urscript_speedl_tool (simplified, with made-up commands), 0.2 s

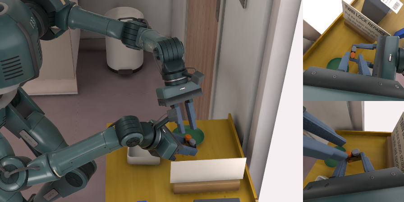R 104 863 943, 73 57 38, 46 0 -89, 41. L 101 812 963, 24 86 -44, -88 0 -47, 25. Base. Camera 920, 0 60 80, 100 -1 0

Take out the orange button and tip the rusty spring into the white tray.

right: speedl(in_tool([0.000, 0.000, 0.000, 0.00, 0.00, 0.00]), a=5)
right: rq_move(183)
left: speedl(in_tool([-0.005, -0.001, 0.048, 0.04, -0.04, -0.06]), a=5)
left: rq_move(196)
set_base([0.000, 0.000, 0.00])
